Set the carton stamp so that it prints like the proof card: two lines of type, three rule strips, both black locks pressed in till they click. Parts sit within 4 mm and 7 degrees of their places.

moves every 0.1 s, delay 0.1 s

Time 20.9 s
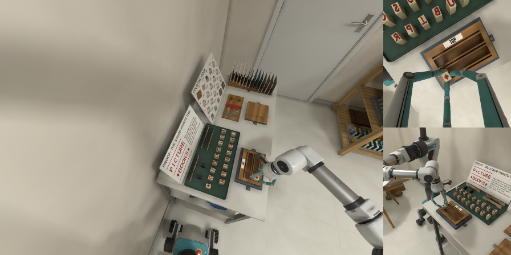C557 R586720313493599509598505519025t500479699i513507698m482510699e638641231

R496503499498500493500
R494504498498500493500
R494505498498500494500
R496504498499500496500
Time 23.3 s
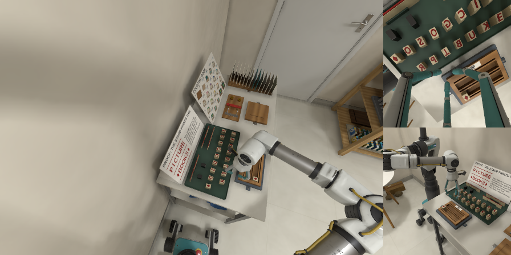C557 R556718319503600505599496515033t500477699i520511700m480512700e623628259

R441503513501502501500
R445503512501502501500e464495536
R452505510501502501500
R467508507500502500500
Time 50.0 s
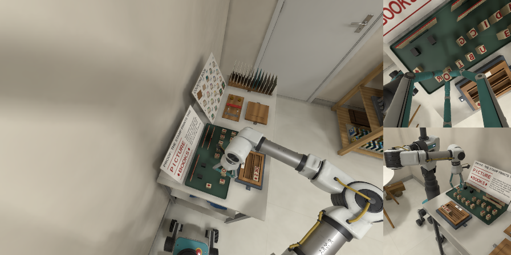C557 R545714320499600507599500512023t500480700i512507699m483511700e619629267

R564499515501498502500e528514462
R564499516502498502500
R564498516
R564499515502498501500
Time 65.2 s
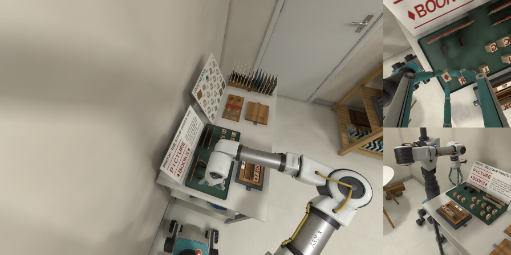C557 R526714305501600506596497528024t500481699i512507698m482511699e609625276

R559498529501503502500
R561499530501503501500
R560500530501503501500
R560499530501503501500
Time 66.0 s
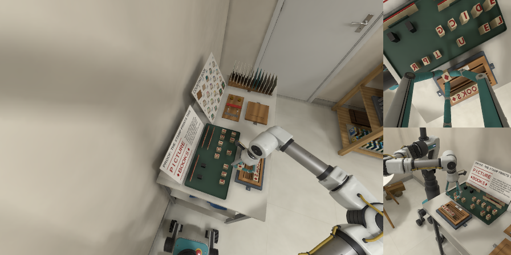C557 R566713327496600508598502522024t500481699i512507698m482511699e628635254

R560500529501503501500
R556500527501503501500
R549503524
R532511516501501501500
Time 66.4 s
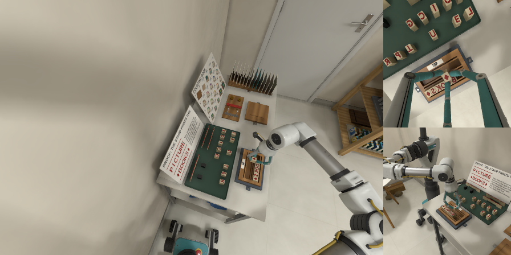C557 R587713337494599509598504519024t500481699i512507698m482511699e631638251

R516516509
R504514502
R500506500501501499500
hold
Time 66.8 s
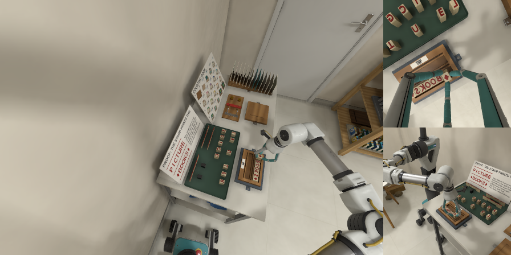C557 R596718342493599509598506518024t500481699i512507698m482511699e631641251

hold
hold
R498500498500499501500
R498502496500498501500
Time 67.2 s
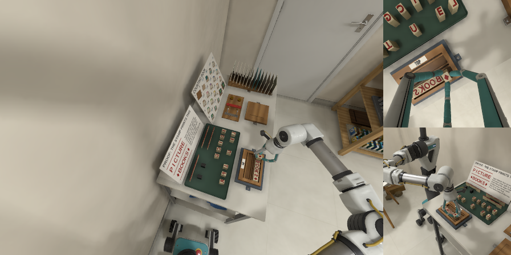C557 R596719342493599510598505517024t500481699i512507698m482511699e631642251

R498504496
R498504497
R499503499499500499500
R499502499499500498500
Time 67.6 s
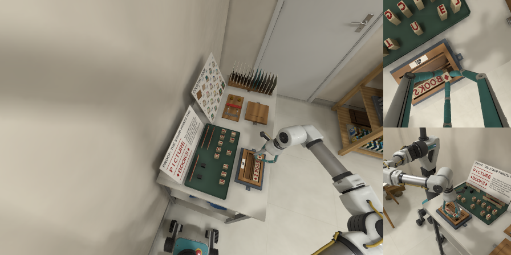C557 R595720341492599510598506519024t500481699i512507698m482511699e632642250

R498502499498500496500t500504499m502495499
R496503499498500494500
R494504498498500493500e493494512
R494505498498500494500e494495510
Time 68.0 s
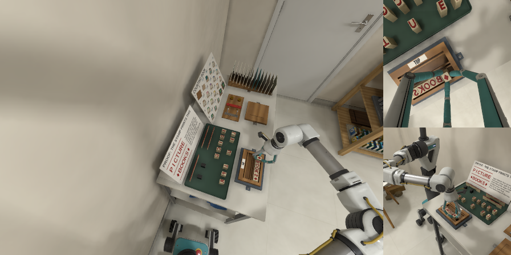C557 R595722341497600508598502519024t500481699i512507698m482511699e631642252

R496503498499500496500
hold
R498499499500500499500
hold
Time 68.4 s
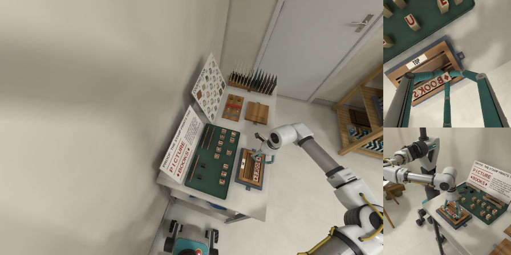C557 R595723340501600506598497519024t500481699i512507698m482511699e629640254

hold
R499499499t500503499m503496499
Rt500501500m501499500
R499500499t500499500m499500500
Rt500498500i501501500m498500500
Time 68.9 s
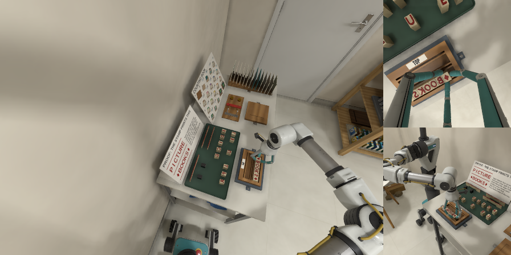C557 R595723340502600506598497519024t500481699i512507698m482512699e629640255

R499498499t500498500i502501500m498501500
R498495499t500498500i503501500m498501500
R498486499i502501500m499500500
R494479499t500499500i504502501m500499500
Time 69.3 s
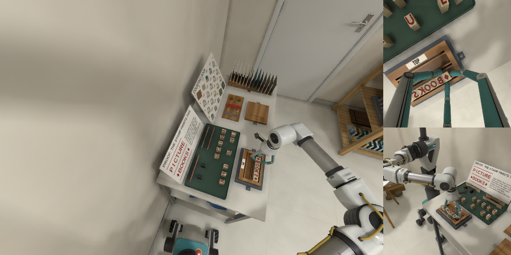C557 R595723340502600506598497519029t500478700i514508698m480513699e629640254

R481479498t500499500i504502501m501499500
R465485497i504502501
R448493496e488492518
R438498495e484491523
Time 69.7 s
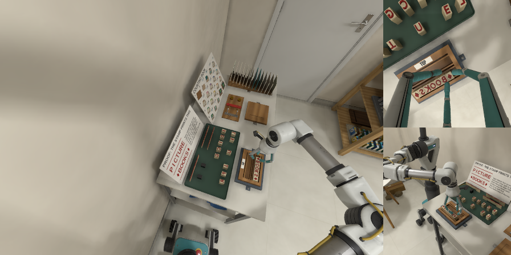C557 R589717340502600507598497519032t500477700i518510699m480512699e628638256

R433501494i501501501e481493527
R432502493e478493529
R431503493
R431502494
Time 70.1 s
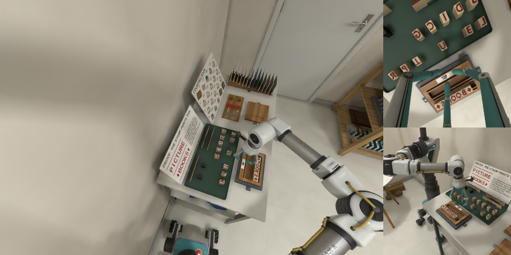C557 R568717338502600506598497519034t500477700i520512700m480512699e621634264

R431502494
R432502494e467496533
R432503493e462495534
R432502494e461495532
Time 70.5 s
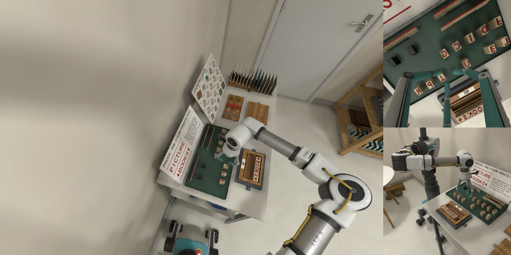C557 R545719336502600506598497519034t500477700i520512700m480512699e611632276

R436502494500499500500e460497530
R442504495e463499526
R459509495
R476513497
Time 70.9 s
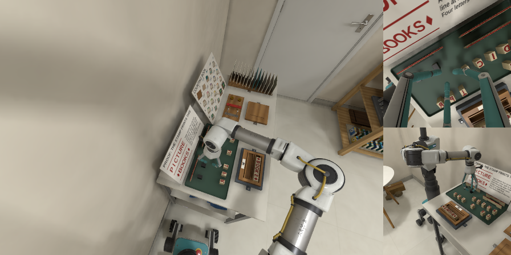C557 R523720334503600506598496520034t500477700i520512700m480512699e597630287

R491511499
hold
hold
hold
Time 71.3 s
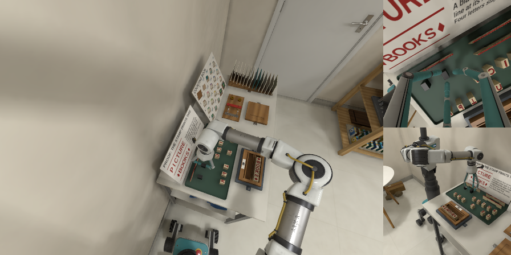C557 R517724333502600506598497520034t500477700i520512700m480512699e593631290

R499496499
R500494498
R500496497
R501501496
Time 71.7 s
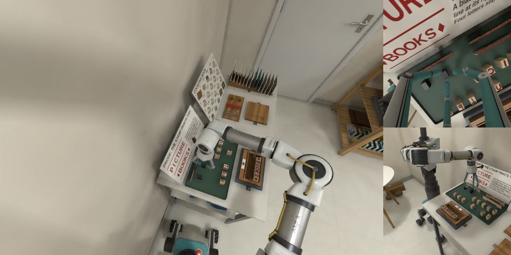C557 R517723333502600506598497520034t500477700i520512700m480512699e593631290

hold
hold
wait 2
R498497500
R497496500
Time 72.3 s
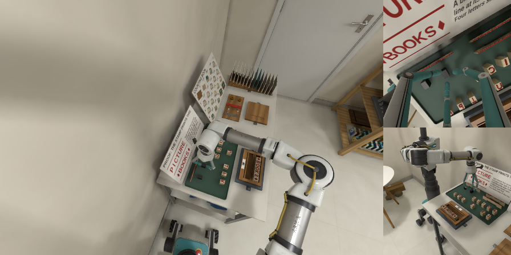C557 R518724333502600506598497520034t500477700i520512700m480512699e594631289

R495497500499501500500
R494501500
R495502501
R497502500500500500500
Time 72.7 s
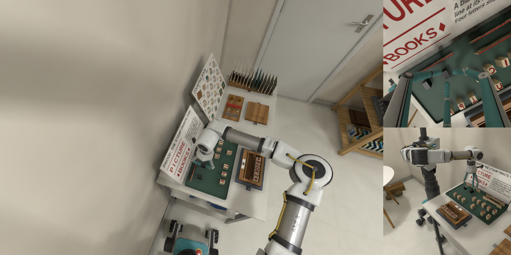C557 R517723333502600505598497519034t500477700i520512700m480512699e593631290

hold
R499499499
hold
hold
hold
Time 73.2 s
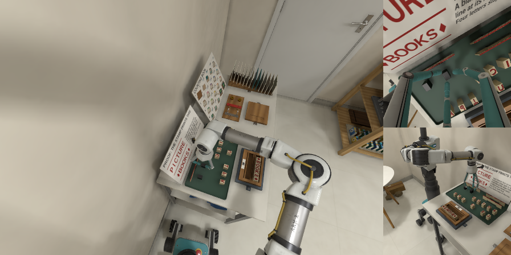C557 R516724333502600505598497519034t500477700i520512700m480512699e592632290

R500497499
R502495498
R504497497
R505500496
R504502497
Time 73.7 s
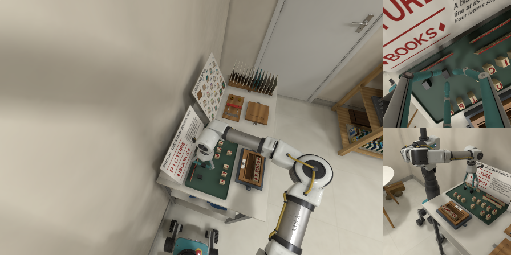C557 R517723333502600505598497519034t500477700i520512700m480512699e593631290

hold
hold
hold
R499497499501499500500
R499496500
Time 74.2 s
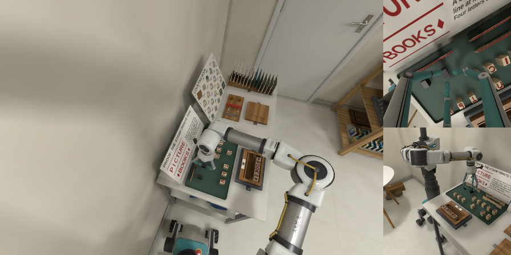C557 R518724332502600505598497519034t500477700i520512700m480512699e594632289

R499497500501497500500
R499501500500497499500
hold
hold
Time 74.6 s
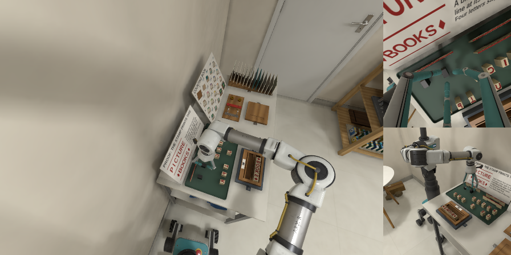C557 R518723333502600506598497522034t500477700i520512700m480512699e594631289

hold
hold
R497502500500501500500
R496504501500502501500
R496507501
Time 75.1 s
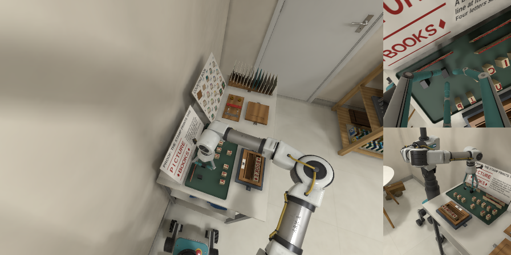C557 R518724333502600506598497522034t500477700i520512700m480512699e594632289

R497508500500502500500
R498508499
R499507499
R499505499
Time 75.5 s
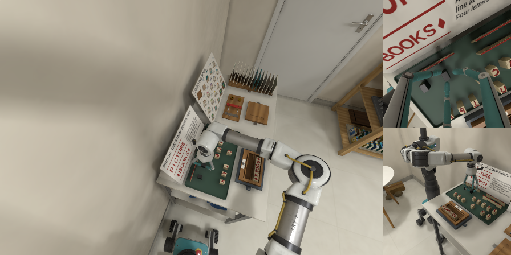C557 R517727333502600506598497520034t500477700i520512700m480512699e593633290

hold
hold
hold
Rt500503500i497498500m501499501
Rt500509500i492496500m506496501
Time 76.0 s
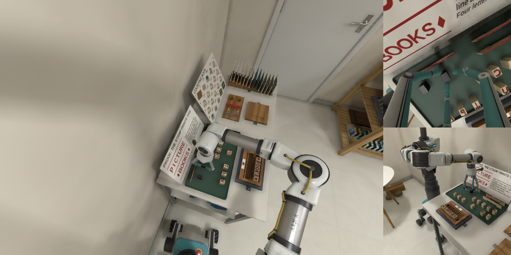C557 R517728333502600506598497520034t500477700i520512700m480512699e593634291

Rt500511500i490494500m510494500
Rt500503499i496497498m505497498
Rt500501498i499499498m504495497
hold
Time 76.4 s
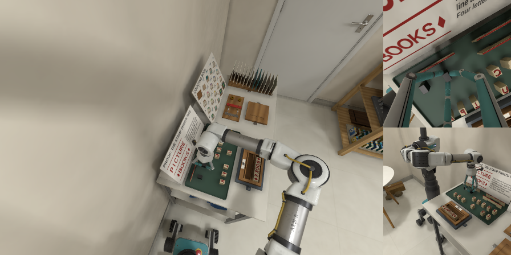C557 R517728333502600506598497520023t500481700i512506699m483512700e593634291

R499497500
R499489499t500504499m502496499
R500479500
R501466499
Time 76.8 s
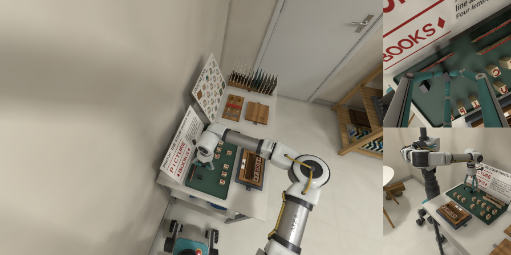C557 R517727333502600506598497520023t500480699i512507698m483511699e593634290

R505459500e508482489
R519465502501500501500t500503499m503495499e518485483
R534476505
R549489507
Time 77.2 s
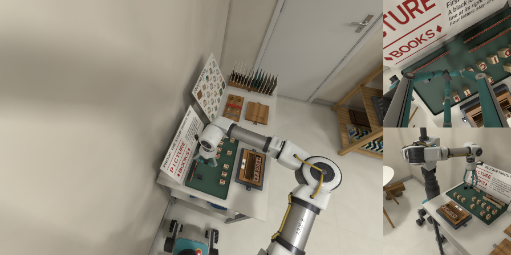C557 R522715334501600506598497520023t500481699i512507698m482511700e596628287

R557496509500500502500
R560499509
R562499509501501502500
R561498509e534511469
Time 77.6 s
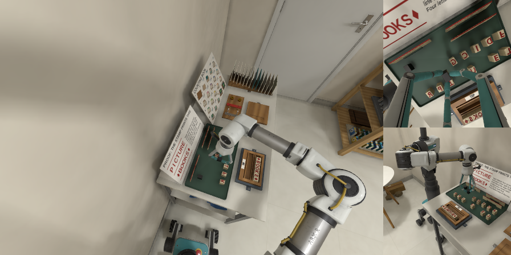C557 R541713337499600507598500520023t500481699i512507698m482511700e609630278

R561498509501501501500e530510470
R561499509501500501500e527508470
R561499510501500501500
R561499509501501502500
